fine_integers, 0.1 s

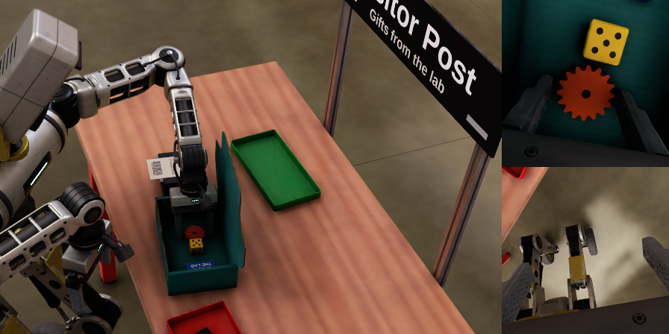R 337 -222 1072, 0 0 -100, 0 -100 0, 110. L 405 181 819, 10 -19 -98, -89 -46 0, 65. Base. Camera 814 -1048 2239, -16 72 -68, 96 27 6
33651,-22249,107241,-31413,1,3,11000,40503,18072,81940,25835,-15653,2755,6497,0,0,0

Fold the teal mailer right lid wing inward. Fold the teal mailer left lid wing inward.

33649,-22249,107234,-31416,0,6,11000,40506,18078,83312,25840,-15652,2757,6497,-1,-1,0
